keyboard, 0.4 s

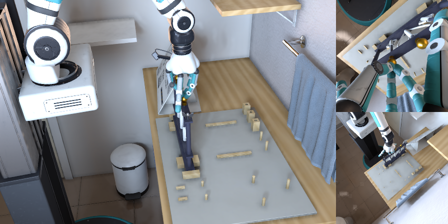R 19 610 1023, 0 100 1, 99 -1 12, 0, tips 0 -4 145, 105 -34 136, 6 6 148, -6 6 150, -106 -35 135. Camera 1635, -3 55 83, 100 6 0

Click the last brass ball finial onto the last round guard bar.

> r12 ring 1 -1 0 little 0 1 0
